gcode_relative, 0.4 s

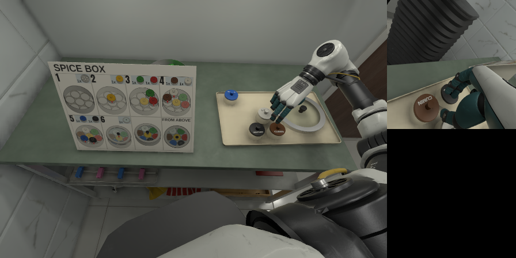R 317 -466 99, -3 13 -99, -27 95 14, 26, tips 15 26 124, 24 67 125, 7 68 126, -10 40 66, -21 39 59. Base. Camera 97 -34 591, 48 -22 -85, -37 -93 3

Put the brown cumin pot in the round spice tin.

G91 G1 X-9.5 Y-5.1 Z-1.4 A0.2 B-0.4 C1.6 S26.4
